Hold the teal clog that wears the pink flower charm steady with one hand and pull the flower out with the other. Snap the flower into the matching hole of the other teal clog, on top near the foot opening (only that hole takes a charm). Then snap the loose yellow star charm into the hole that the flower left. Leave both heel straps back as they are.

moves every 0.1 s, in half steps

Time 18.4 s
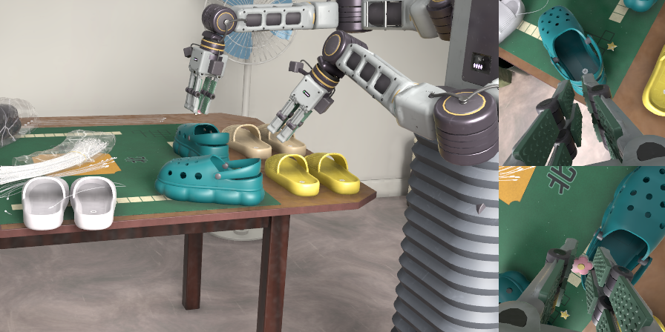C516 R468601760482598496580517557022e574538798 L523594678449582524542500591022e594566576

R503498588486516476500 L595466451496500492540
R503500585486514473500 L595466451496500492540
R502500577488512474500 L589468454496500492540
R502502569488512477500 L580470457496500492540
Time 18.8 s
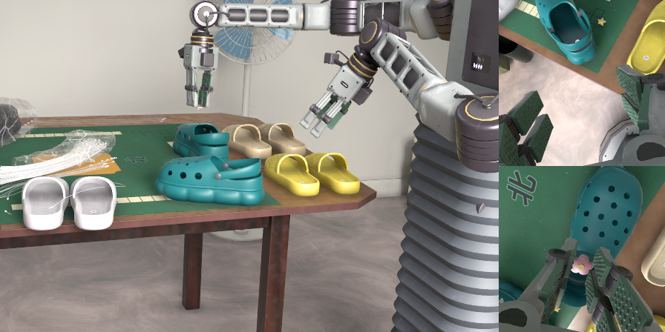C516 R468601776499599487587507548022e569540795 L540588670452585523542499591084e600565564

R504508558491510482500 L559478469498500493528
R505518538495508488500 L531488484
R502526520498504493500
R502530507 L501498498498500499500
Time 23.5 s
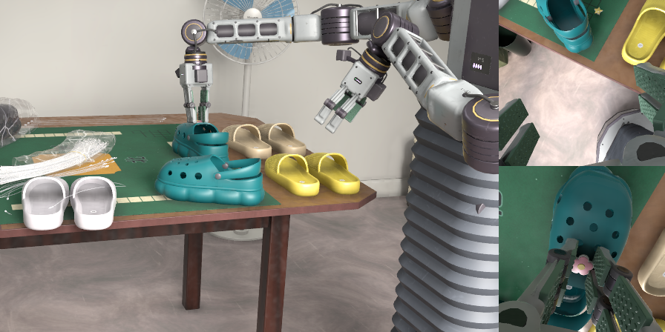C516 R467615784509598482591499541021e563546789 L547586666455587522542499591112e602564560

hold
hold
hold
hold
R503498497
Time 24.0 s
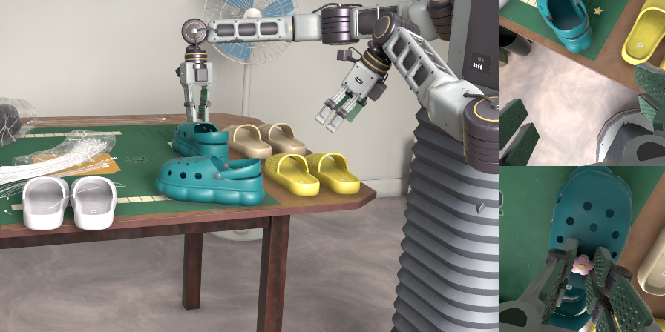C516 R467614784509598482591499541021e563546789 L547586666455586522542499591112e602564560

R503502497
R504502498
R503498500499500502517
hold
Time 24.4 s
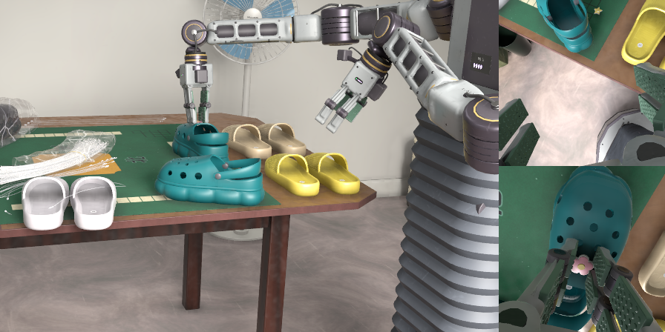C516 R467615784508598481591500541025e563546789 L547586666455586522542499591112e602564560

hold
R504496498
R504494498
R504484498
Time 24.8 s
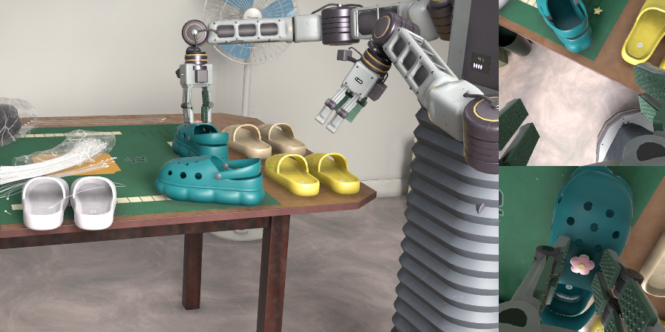C516 R467615784508598481591500541038e563546789 L547586666455586522542499591112e602564560

R503472500
R503466500
R504468498
R504480498
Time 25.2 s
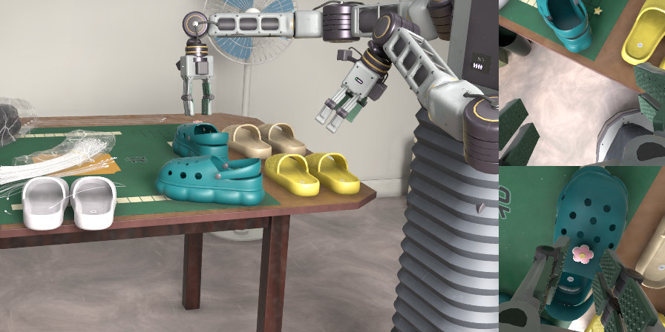C516 R468609784508598481591500541038e564544790 L547586666455586522542499591112e602564560

hold
hold
R507480488505488504503
R512466476509476508500
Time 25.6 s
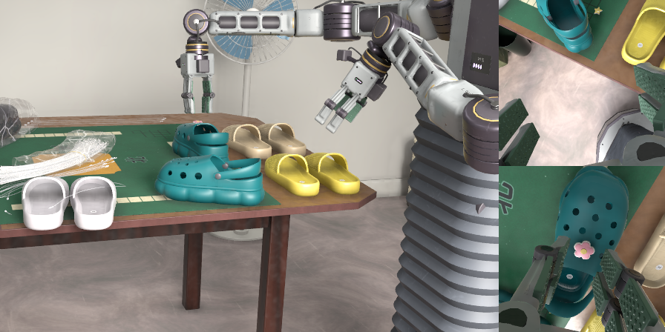C516 R468607783507598484589501546041e565543791 L547586666455587522542499591112e602564560

R516470471510470510500
R514486470510468510500
R514494470510466510500
R513494469510466510500
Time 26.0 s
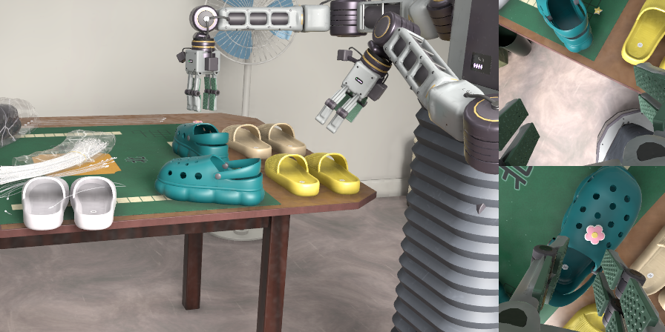C516 R471604777502600493574503567041e569541795 L547586666455586522542499591112e602564560

R514494470510466510500
R515494469510466510500
R515492469510466510500
R513492469508466512500
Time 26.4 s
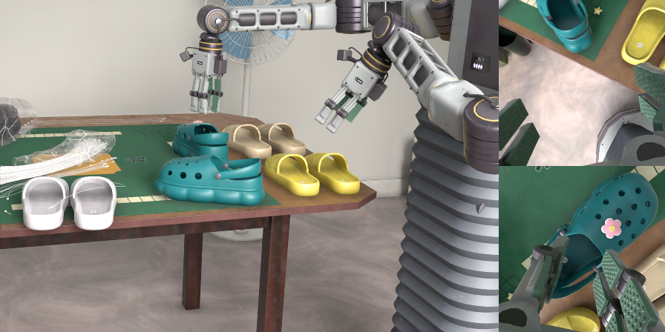C516 R473603770495600500554503584041e573538798 L547586666455586522542499591112e602564560

R514494467508466512500
R514494470510466510500
R514494467509466508500
R514494467509466508500
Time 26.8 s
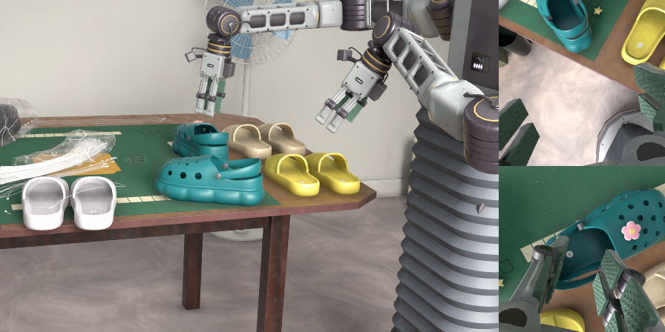C516 R476603763487599504531500595041e576536800 L547586666455586522542499591112e602564560

R514496467508466509500
R515496469508464506500
R515496469507464504500
R514494467507464504500
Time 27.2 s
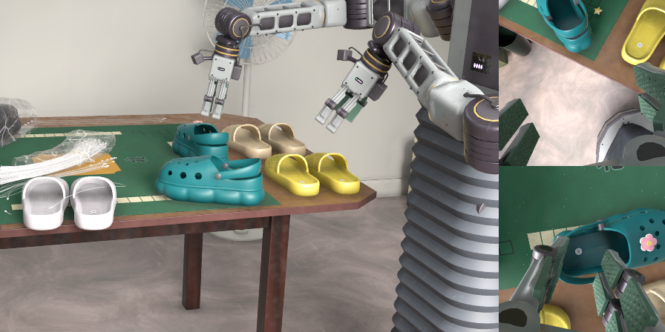C516 R479603757481598505504495600041e578535802 L547586666455586522542499591112e602564560

R514496467507464504500
R515496466507464504500
R515496466507464501500
R515496466507464498500
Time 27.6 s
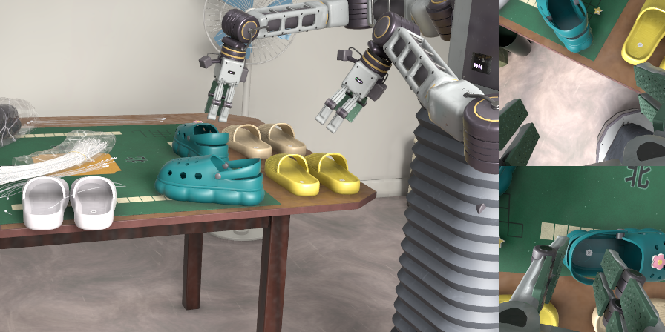C516 R482603750478597505480490598041e579535802 L547586666455586522542499591112e602564560

R515496466507464498500
R515496466507464498500
R515496466507464495500e484502492
R515498466508466494500e483508489
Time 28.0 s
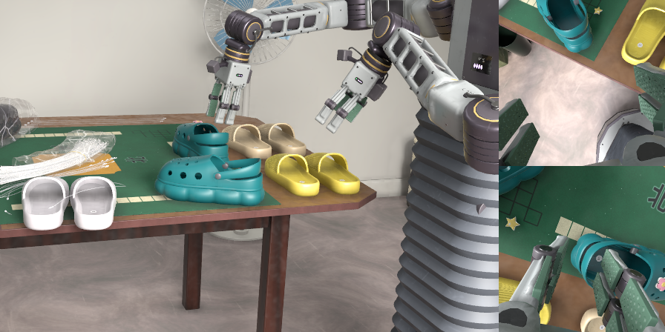C516 R485603743480598505452486587041e577536801 L547586666455586522542499591112e602564560

R516496464509464492500e482514488
R518500466508464491500e479514485
R514498467508464491500e479514485
R515498466509466489500e474514481
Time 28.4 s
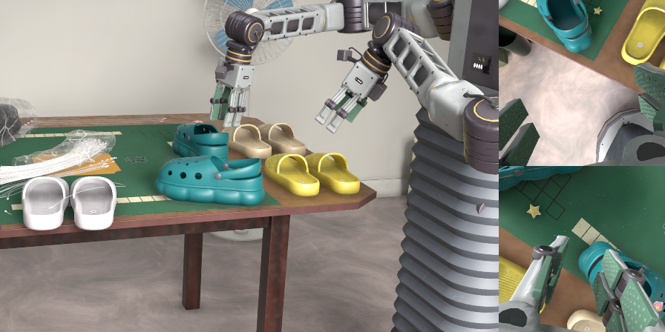C516 R488603735485599506429485569041e573538798 L547586666455586522542499591112e602564560

R517498467507466488500
R517498467507466488500
R515500469509466489500
R514500467509466489500
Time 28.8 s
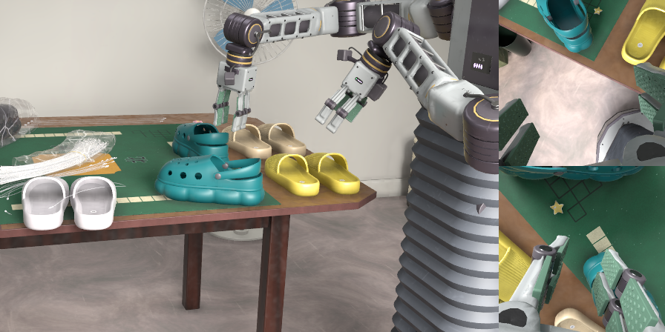C516 R491604729491599510413488548041e569541794 L547586666455586522542499591112e602564560

R514500467509466486500
R517502467509466486500
R517506467507466488500
R515512469509466489500
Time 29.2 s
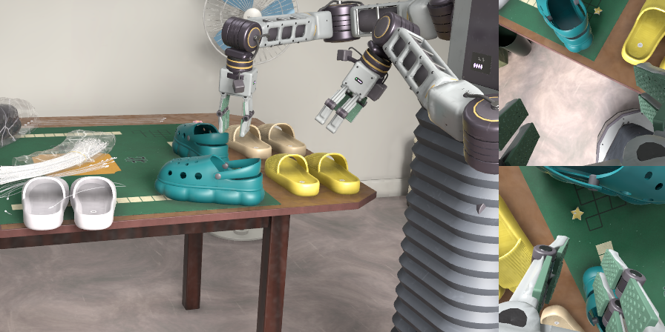C516 R494605722498599515403495523041e563544789 L547586666455586522542499591112e602564560

R514526470509468489500
R513544472506472489500
R510564482505482494500
R506572492
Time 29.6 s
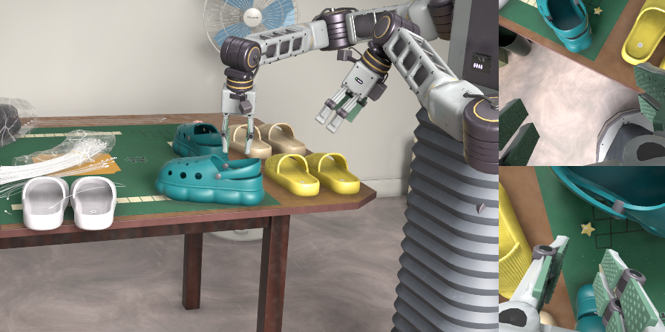C516 R496615717501598519400500506041e559549784 L547586666455586522542499591112e602564561

R503546500
R503514500
hold
hold
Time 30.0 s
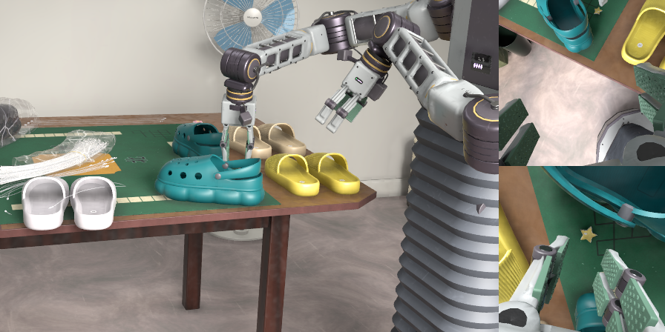C516 R496622717501598519400500506041e560550783 L547586666455586522542499591112e602564561

R501522498500502500500
R500550500500504500500
R502552501500504500500
R503534500
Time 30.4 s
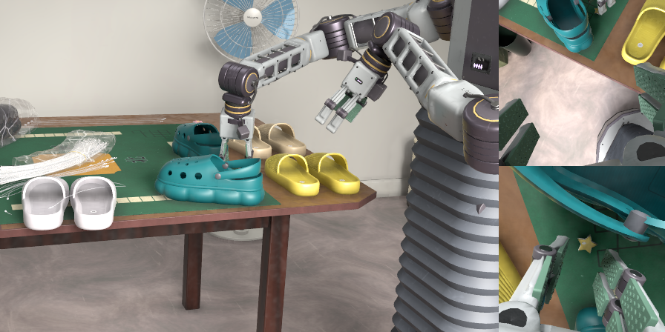C516 R496631718502598519400500508041e559553782 L547586666455586522542499591112e602564561

R504516498
hold
hold
hold
R499506502
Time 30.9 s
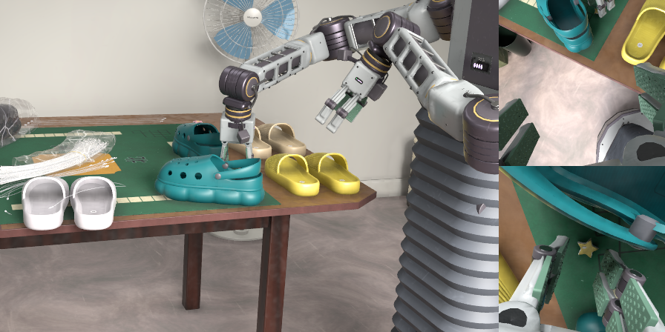C516 R496633717502598519400500508041e559554782 L547586666455586522542499591112e602564561

R496514502
R499514502
R502508501
R503504500
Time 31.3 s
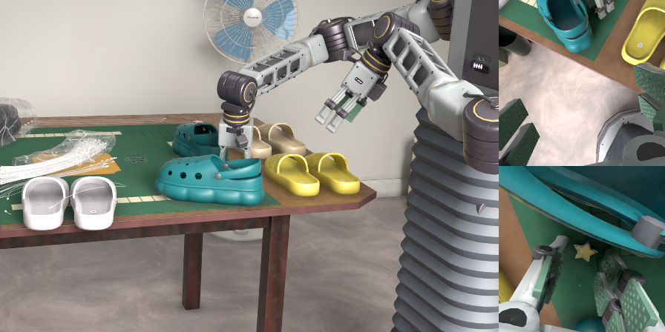C516 R496636718502598519400500508041e559555781 L547586666455586522542499591112e602564561

hold
hold
R501494498500500500460
hold
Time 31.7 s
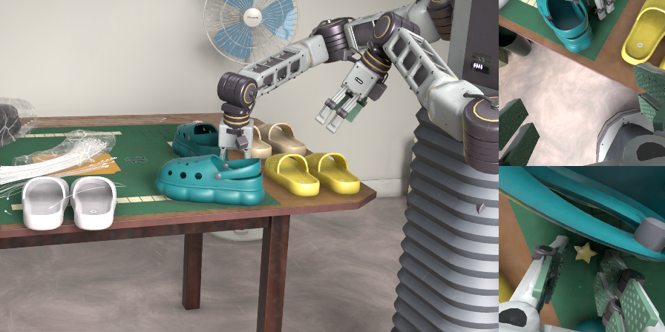C516 R496636718502598519400500508039e559555781 L547586666455586522542499591112e602564561

hold
hold
hold
hold
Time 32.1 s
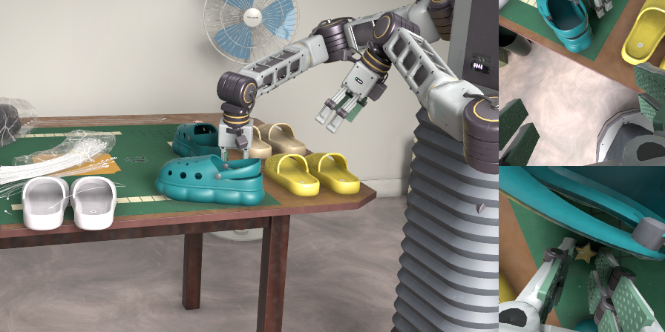C516 R495636718502598519400500508026e559555781 L547586666455586522542499591112e602564561

R504454498
R504410498
R503390500
R501394498500502500500
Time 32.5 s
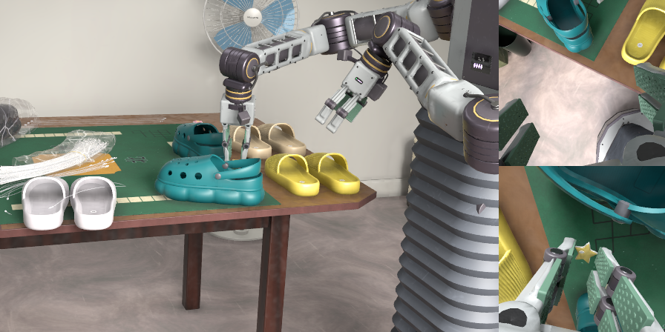C516 R496619718501598519400500508026e560551783 L547586666455586522542499591112e602564561

R497406495500512500500
R492422488501522498500
R488446483501530498500
R488466480500534500500
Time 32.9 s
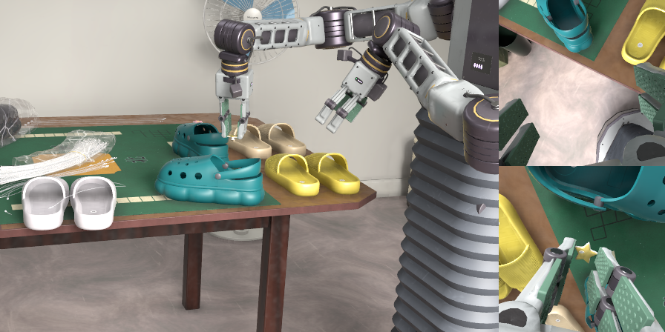C516 R493604715505598519403500526026e557548781 L547586666455586522542499591112e602564561

R487482481500536500500
R487488481500536500500
R487490481500536500500
R487492481500536500500e480500473
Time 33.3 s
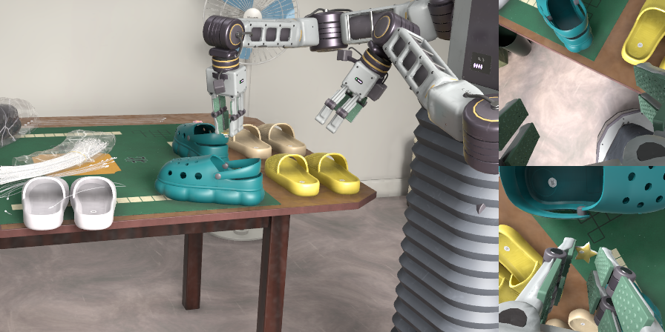C516 R490603711510598516414500551026e553549776 L547586666455586522542499591112e602564561

R488496480500534500500
R487496481502534501500
R487496481502536501500
R487496481500536500500
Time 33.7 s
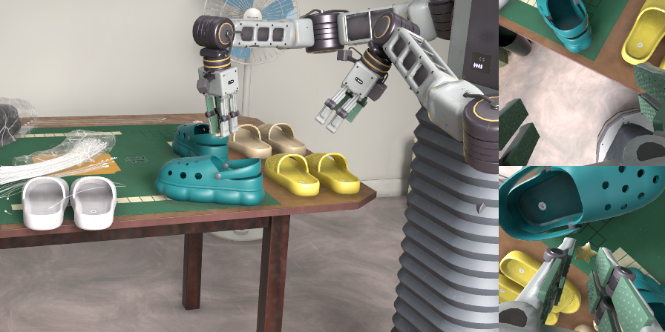C516 R487603707514598514431500572026e550549771 L547586666455586522542499591112e602564561

R488496480499536502500
R487496481499536502500
R488498480500536500500
R488498480500536500500
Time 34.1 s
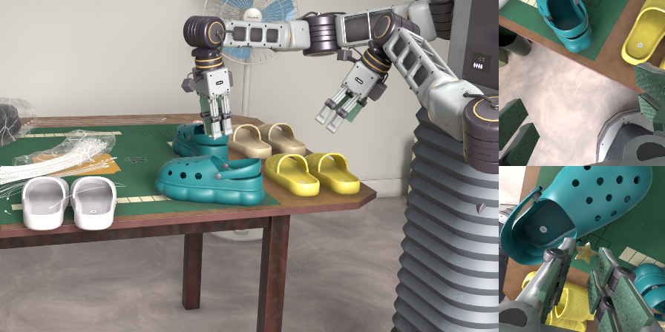C516 R484603703518598509453500588026e548551767 L547586666455586522542499591112e602564561

R487496481500536500500
R486494483500536500500
R488496480500534500500
R488498480502534501500
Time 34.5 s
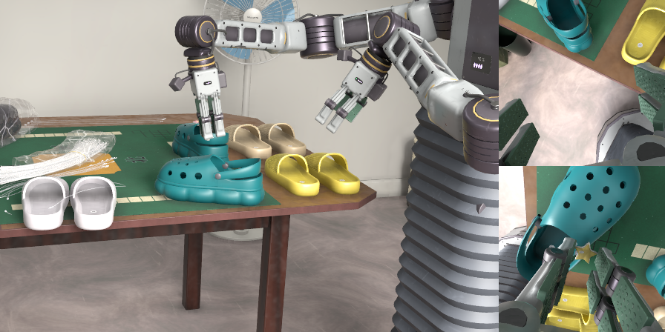C516 R480603699520598504478500598026e546552762 L547586666455586522542499591112e602564561

R487498481502536501500
R487498481500536500500
R487500481500536500500
R490504481499534502500
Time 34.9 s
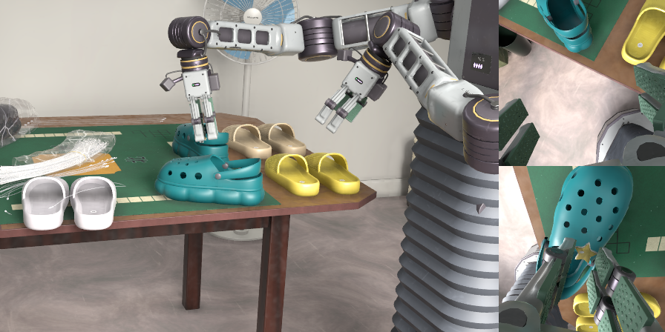C516 R477603695520598499505500600026e545553758 L547586666455586522542499591112e602564561

R493516486499526502500
R496528492500514500500
R500520497500506500500
R501504498
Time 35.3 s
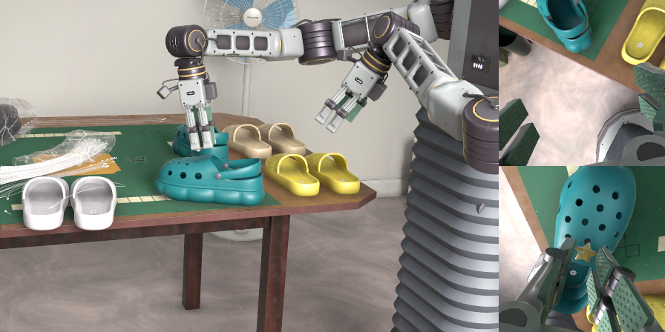C516 R476608693520598497516500599026e545555757 L547586666455586522542499591112e602564561

hold
hold
R502512501
R502526501
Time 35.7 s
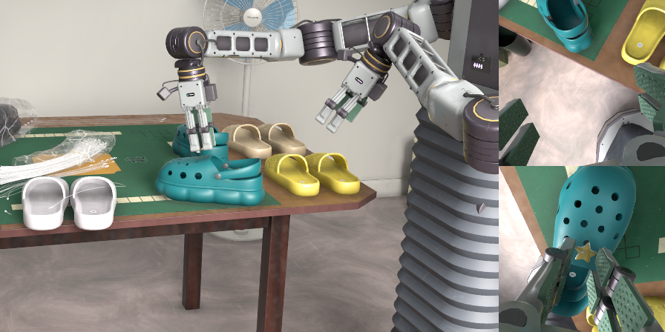C516 R476609693520598496515500599026e545555757 L548586666455586522542499591112e602564561

R502524501
R503512500
R503506500
R503506500
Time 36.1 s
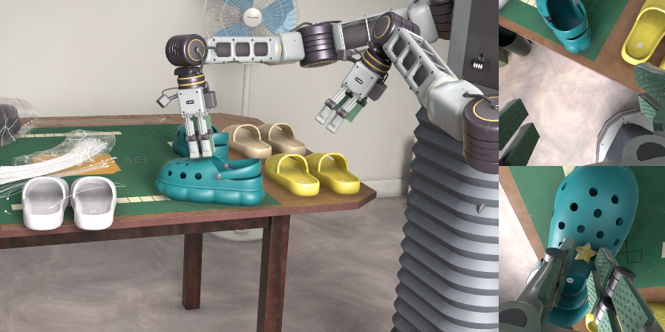C516 R476613694520598496515500599026e545556757 L547586666455586522542499591112e602564561

hold
hold
R503504500501500498500
hold
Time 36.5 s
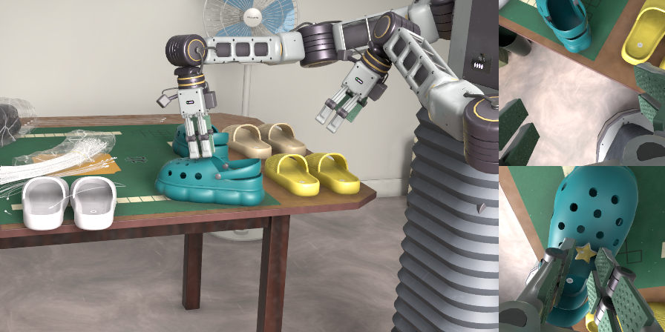C516 R476614694520598497515500599026e545556756 L548586666455586522542499591112e602564561

hold
R504512501
R506518502
R506520502501500498500
hold
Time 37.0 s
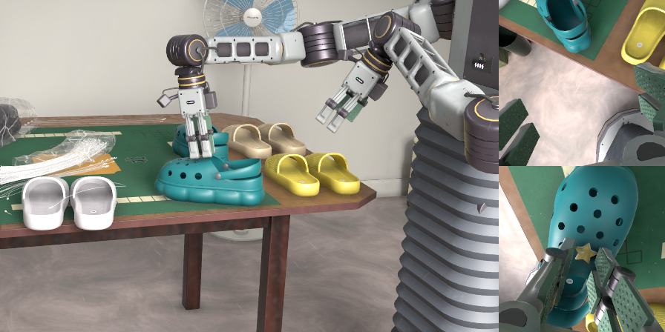C516 R476614694519598497515500599026e545556756 L548585666455586522542499591112e602564561

hold
R507524504
R507528504
hold
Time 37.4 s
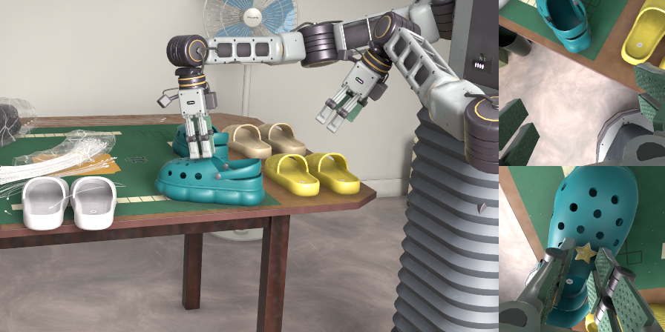C516 R476614694518598497515500599026e545557757 L548585666455586522542499591112e602564561

hold
hold
R507536504
R510542503
R509544505
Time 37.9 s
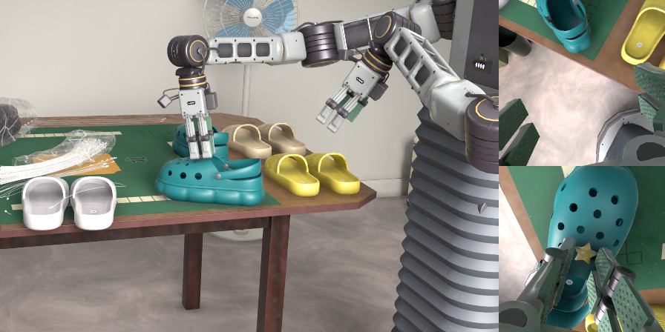C516 R476614694518598497515501599026e545557757 L548585666455586522542499591112e602564561

R509542505502500494500
hold
hold
R507530504
R506520502
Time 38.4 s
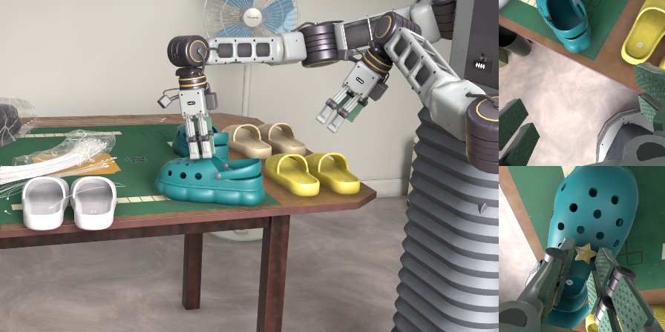C516 R476614694518598497515501599026e545557757 L548585665455586522542499591112e602564561

R506508499501500496500
R504500498
R504496498
hold
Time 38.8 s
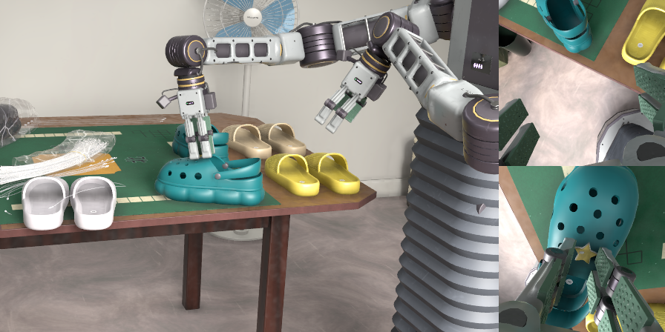C516 R475614694520598497515500599026e545556756 L547586666455587522542499591112e602564561

hold
R506492499
R503490500
R501490498
